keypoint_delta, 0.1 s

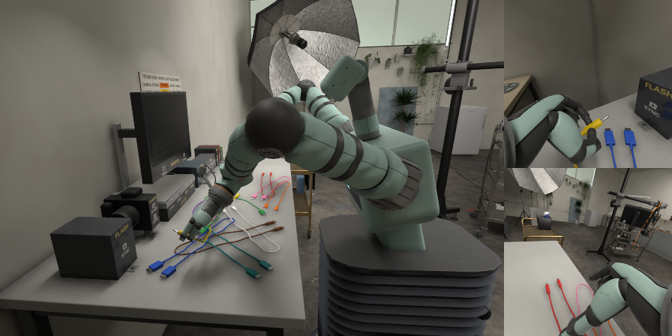R 55 276 1207, -24 86 44, 88 0 48, 61, tips 13 -11 103, 13 89 104, 5 36 63. L -168 334 577, -59 81 7, 11 0 99, 2, tips 15 -28 90, 17 -46 92, 5 -38 52. Base. Camera 423, -1 27 96, 100 2 0

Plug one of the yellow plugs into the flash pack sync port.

R500501502500500500500500499t500500500i500500500m500500500 L500500502499500494500500503t501489494i500511493m500500500 B500519500
